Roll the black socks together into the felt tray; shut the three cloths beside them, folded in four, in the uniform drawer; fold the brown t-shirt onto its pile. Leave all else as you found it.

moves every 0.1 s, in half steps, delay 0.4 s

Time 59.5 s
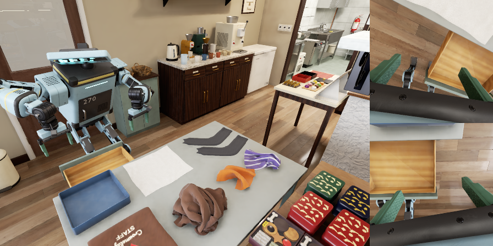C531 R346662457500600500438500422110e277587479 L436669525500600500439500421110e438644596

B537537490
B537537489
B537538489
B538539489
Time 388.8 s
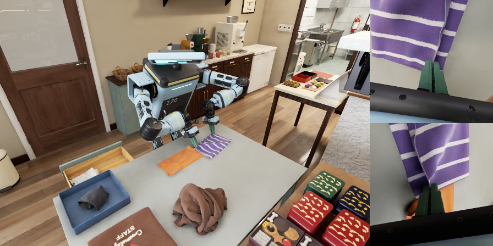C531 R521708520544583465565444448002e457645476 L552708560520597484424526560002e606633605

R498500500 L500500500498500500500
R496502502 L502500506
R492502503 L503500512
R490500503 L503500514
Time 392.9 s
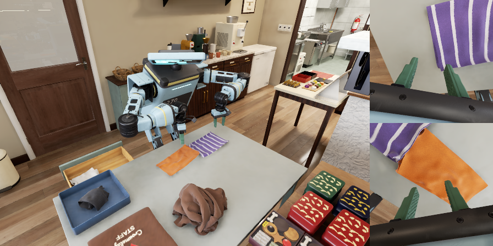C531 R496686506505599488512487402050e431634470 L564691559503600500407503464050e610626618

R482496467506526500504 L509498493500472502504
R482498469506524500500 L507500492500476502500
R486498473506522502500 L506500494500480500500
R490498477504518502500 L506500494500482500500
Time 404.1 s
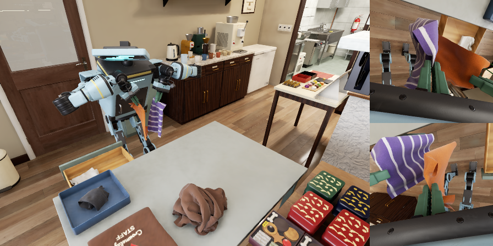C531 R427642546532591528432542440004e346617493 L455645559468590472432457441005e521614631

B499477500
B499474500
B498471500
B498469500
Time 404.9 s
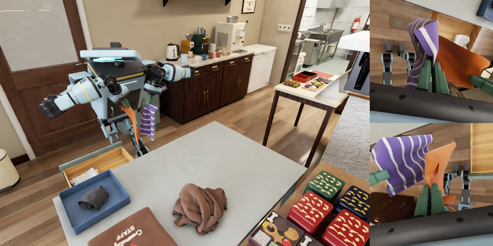C531 R413642535532591528432542440004e332617483 L441645548468590472431457441005e507614620

B498462500
B498462500
B498462500
B499462500
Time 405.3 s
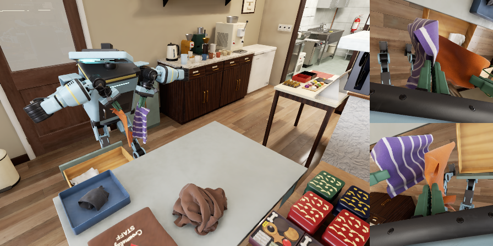C531 R401642526532591528432542440004e321617473 L430645539468590472431457441005e496614611

B499462500
B498463500
B498464500
B499466500
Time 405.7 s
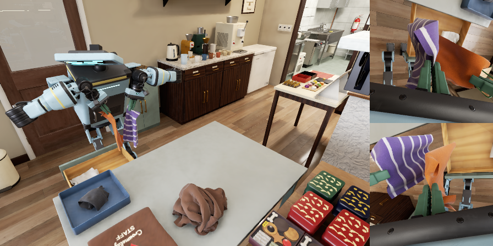C531 R388642515532591528432542440004e307617463 L416645529468590472431457441005e482614601

B499467500
B499469500
B499471500
B499474500
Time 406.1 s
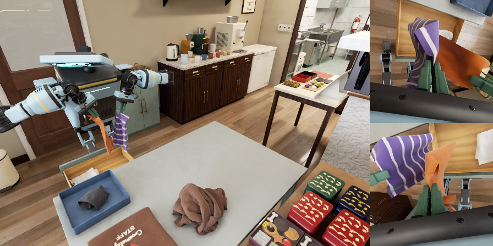C531 R373642504532591528432542440004e291617450 L402645517468591472431457441005e467614588

R502500502 B499476500
B499479500
B499482500
B499485500
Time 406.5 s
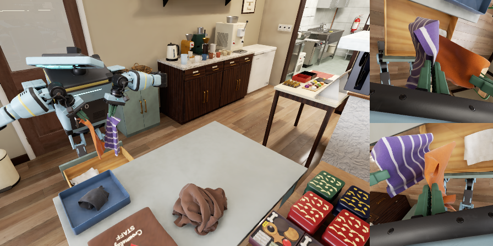C531 R364642496532591528432542441004e284617444 L392645509468591472431458441005e459614582

B499489500
B500492500
B500495500
hold
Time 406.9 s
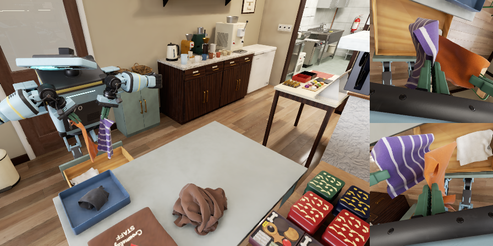C531 R357642490532591528432542441004e276617438 L385645503468591472431458441005e451614576

hold
hold
hold
hold
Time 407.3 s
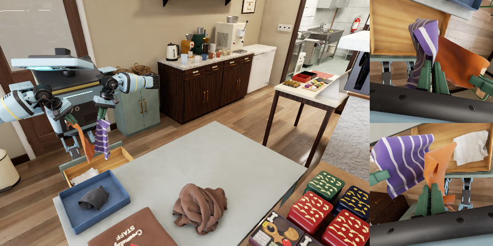C531 R354642488532591528432542441004e273617435 L382645501468591472431457441005e448614573

hold
hold
hold
hold
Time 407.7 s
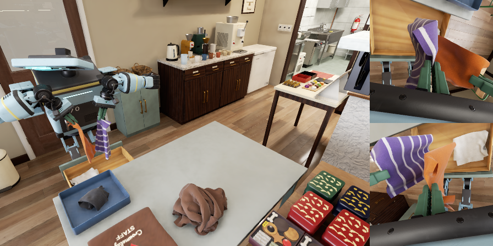C531 R354642488532591528432542440004e273617435 L382645501468590472431457441005e448614573

hold
hold
hold
hold
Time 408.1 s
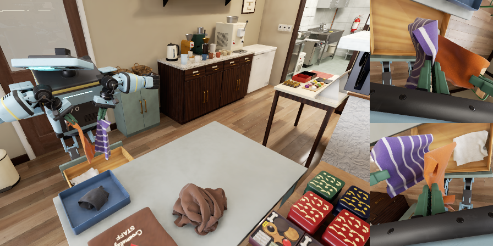C531 R354642488532591528432542440004e273617435 L382645501468590472431457441005e448614573

hold
hold
R504520506502494498500 L494522502498500502500
R507540515504486496500 L488546503496500506500
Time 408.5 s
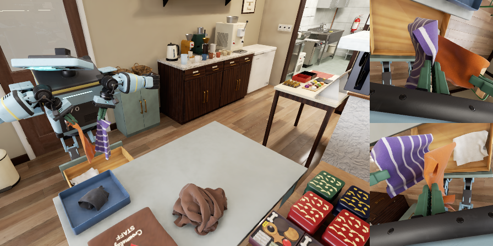C531 R354642488532591528432542440004e273617435 L382645501468590472431457441005e448614573

R508556521506482494500 L484564503495500508500
R510564521507480492500 L484572501493500508500
R507568519507480492500 L486576501494500506500
R505566514504484494500 L490574503496500506500
R502562506502490498500 L494568504e501534510
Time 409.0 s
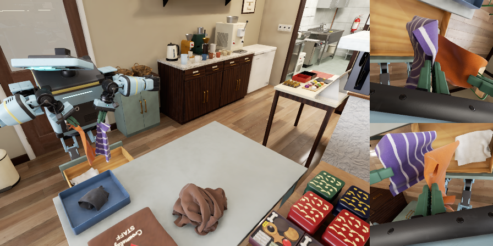C531 R355650491531589533438546436004e274622435 L380653501465589470433454442005e449620574

R500558502e490524501 L498562502
R498554498500498500500 L500558500
R498552498 L502556500
R498552498500498500500 L504554502
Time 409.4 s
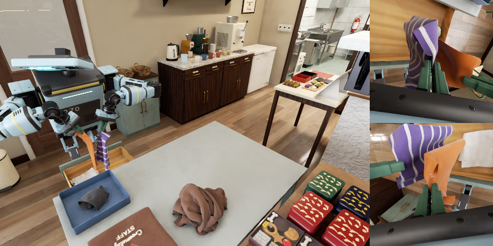C531 R356663494530587540448550431004e273631436 L377668502462587468434450444005e449629576

R496550496 L504552504
R489552491498500500500 L511552511500500498500
R479552482496504502500 L519552517502500496500
R468552474494506504500 L528552526504500496500
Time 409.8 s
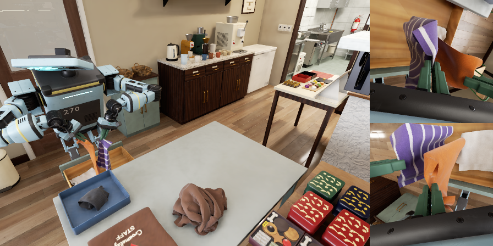C531 R356676493529587541449550430004e271638437 L378682502462586468434450444005e449637578

R462552469494506506500 L536550531504500494500
R466544471496506504500 L534542531504500494500
R474534478496506504500 L526532524504500496500e504498524
R485518487 L515516513
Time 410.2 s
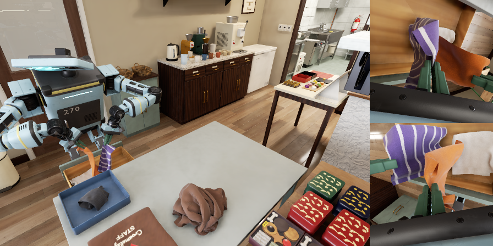C531 R353686490529588538447548430004e268641438 L381693505463588469434452443005e449641581

hold
hold
L500500500
hold
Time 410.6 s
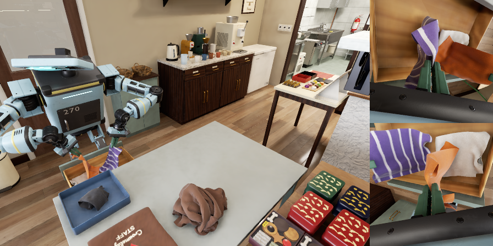C531 R346695485528590534443544431004e259643439 L387701511466590471432456441005e450643589

hold
hold
hold
hold
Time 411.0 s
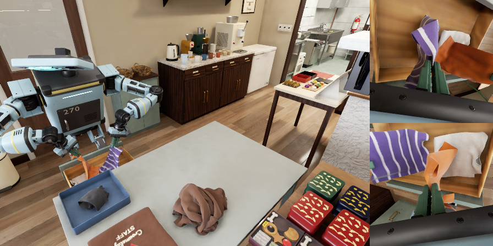C531 R346695484528590534443544431004e258643439 L388701511466590471432456441005e450643589

R493518485498500500500 L510514505500500498500
R486536469496500502500 L517532511502500496500
R481550456496500504500 L525544518504500496500
R480556448494500504500e479504506 L529550520504500494500
R478556448494500504500e482500505 L532550522504500494500
R478554450496500504500 L532548522504500494500
R478550450496500504500 L534542523504500494500
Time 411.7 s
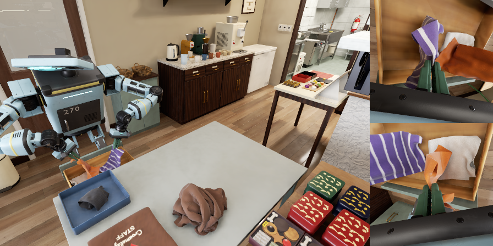C531 R343702479526591532442541430004e255644440 L391707513468591473431458441005e450644592

R477544454496500504500 L534536523
R481536460496500504500 L533532520502500496500
R484528469496500504500 L527526516502500496500
R491516481 L517514509
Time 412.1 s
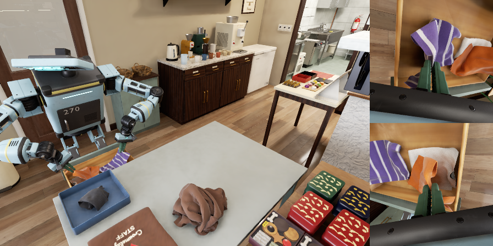C531 R339713469524593529441538428004e252645441 L397717517471593476430463440005e450647595

R496506494
hold
hold
hold
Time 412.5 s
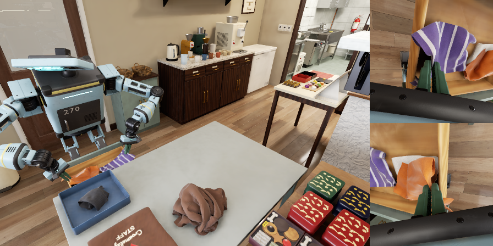C531 R335720460521594527440534427004e250646442 L404723521474594477429465439005e450648600

hold
R505476514500500498500
R510450529
R515430539502500498500
R521422544504500498500
R525424546e521478488
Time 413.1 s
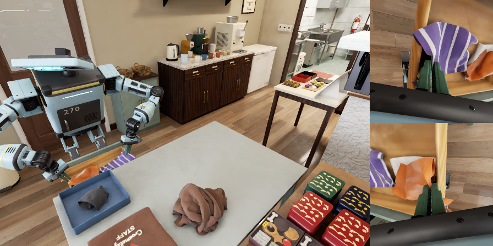C531 R335720460521594527440534427004e250646442 L404723522474594477429466439005e450648600

R527430546504498498500
R533440545
R539448545
R545450547500498500500
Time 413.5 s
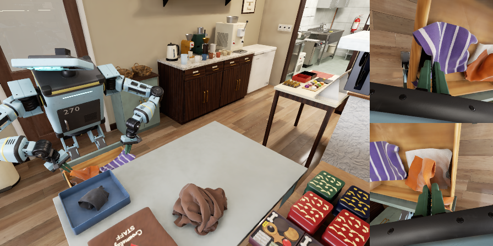C531 R338706468523593527441536428004e250643441 L404723522474594477429466439005e450648600

R550452552
R552454552500498500500
R550458550e579482494
R547464546e574486500
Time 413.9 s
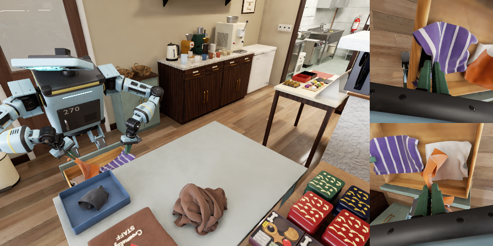C531 R346691480523593529442537428004e263640438 L404723521474594478429466439005e450648600

R541470539502498500500e564490503
R528480528502496500500
R517488517
R504502504500500498500
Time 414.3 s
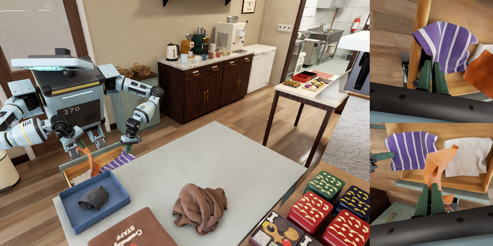C531 R356682490523593529442537427004e276638437 L404723521474594478429466439005e450648600

R492514493502502496500
R481524485504504496500
R476528478504506496500
R468528472504508496500
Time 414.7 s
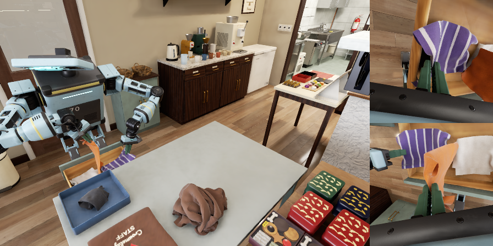C531 R363678496522593530443537427004e287636437 L404723521474594477429466439005e450648600

R463524465502508496500
R457524461502508498500
R453526456504508498500
R453530454502508498500
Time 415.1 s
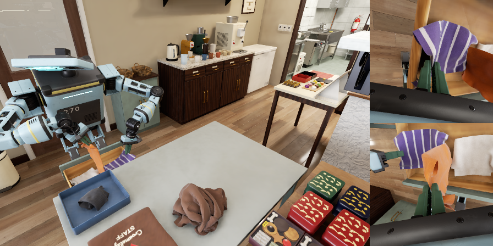C531 R359683492526591532442541430004e276640437 L404723521474594477429466439005e450648600

R453536454500506500500
R455540457500504500500
R457544459500504500500e443492516
R457546461500506500500
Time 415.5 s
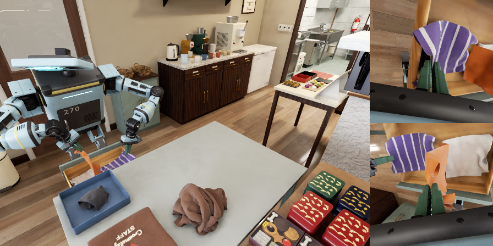C531 R351688485529590532439543434004e263641438 L404723521474594477429465439005e450648600

R459548465
R462552467498504500500
R468552472498506502500
R472550476
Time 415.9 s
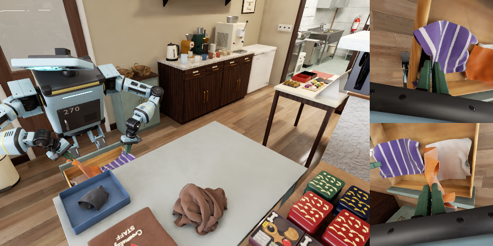C531 R341697475531590531436544437004e248640441 L404723521474594477429466439005e450648600

R477550480498500502500
R481546485496500504500
R487536489496500504500
R492520493
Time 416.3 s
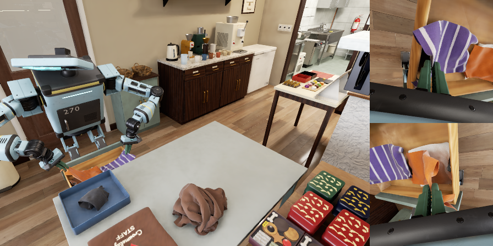C531 R332708468532590529434543439004e240641445 L404723522474594477429466439005e449648600

hold
hold
hold
hold
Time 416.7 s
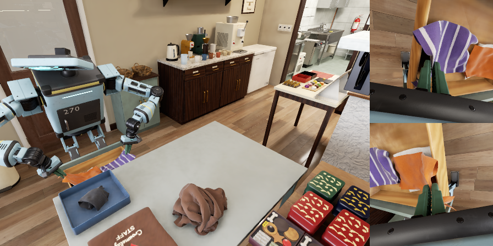C531 R328718464530591528433541438004e238643446 L404723521474594477429466439005e450647600

R509502511493500508500 L500500500500500502500
R517504519487500517500 L500500500498500504500
R522506526480502523500 L502500500496500504500
R526506530476502526500e584524478 L502500500496500506500
R528506530474502528500e602526480 L500500500496500506500
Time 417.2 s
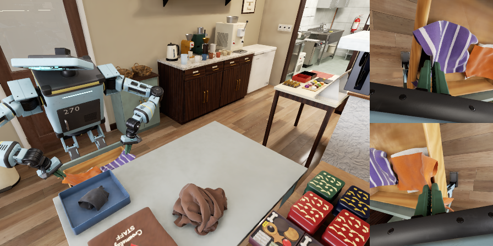C531 R328718464529592527432539438004e238643446 L404723521474594477429465439005e450647600

R528506528474502528500e607528486 L502500500494500506500
R526508530476500528500 L500500500493500508500
R524508528478500526500 L500500500493500508500
R524512528478502526500 L502500500493500508500
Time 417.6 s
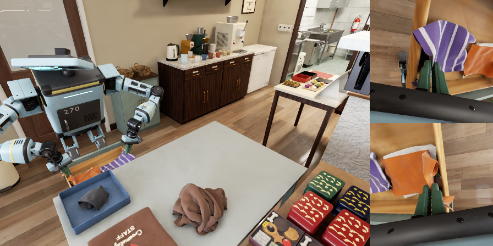C531 R333720470513599511427517434004e251648443 L404723521470592475430461440005e449648602

R526514526478502526500 L502500500493500510500
R528514526478500524500 L502500500491500509500
R528514528478500524500e602516534 L500500500491500509500
R532518530478500526500e611502538 L500500500493500508500
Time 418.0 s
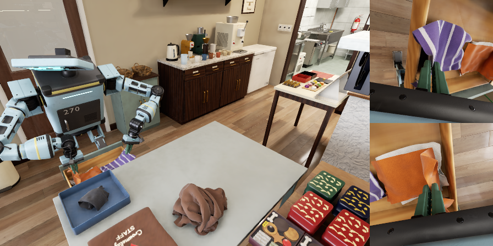C531 R339722477489599491425486435004e280655442 L404723522465589470433454442005e449648606

R534524531478500526500e619488547 L502500500493500508500
R534528531480500525500e612484553 L502500500493498508500
R534528531482500521500e600486560 L500500500493498508500
R530530526485500517500e582492560 L500500502496500506500
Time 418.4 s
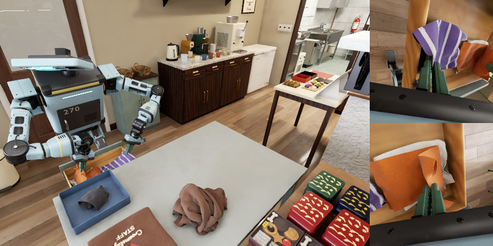C531 R345725482473593477429464439004e297659447 L405723521460585466436447445005e449649608

R528528522487500513500e566498559 L502498500496500506500
R523526520491500509500e544508549
R517520517493500508500 L500500500498500504500
R509512509 L498500500
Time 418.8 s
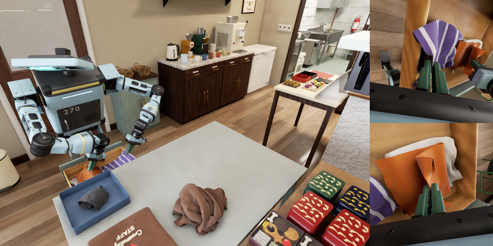C531 R353732489456581462438442447004e326656462 L405723522455581461439441447005e448649611

hold
hold
hold
R502498502500500500515
